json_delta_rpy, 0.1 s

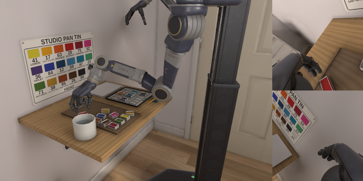R 366 -383 409, 0 0 -100, 100 0 0, 96, tips 15 -12 123, 21 106 124, 4 106 125, -13 107 122, -28 104 102. L 529 152 54, 1 1 -100, -74 -67 -2, 44, tips 15 -17 124, 24 -76 125, 6 -76 126, -10 -40 66, -21 -39 59. Base. Camera 117 965 495, 17 -91 -37, -98 -18 0

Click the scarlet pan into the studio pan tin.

{"left": {"position": {"x": 0.1, "y": 0.0, "z": -6.7}, "rotation": {"roll": 0.0, "pitch": 0.0, "yaw": -0.2}}}
